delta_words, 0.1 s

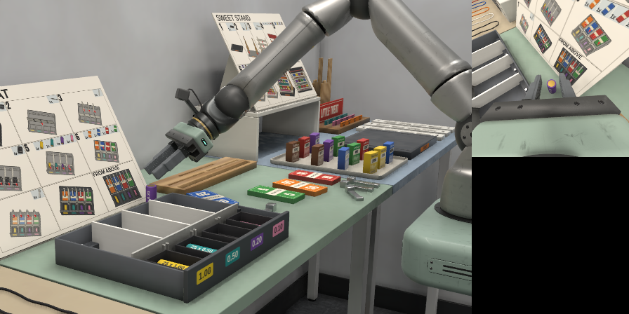R -161 328 1302, -71 59 -39, -48 0 88, 35. Base. Camera 415, 0 22 97, 100 -2 0

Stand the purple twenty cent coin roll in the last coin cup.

R down 12
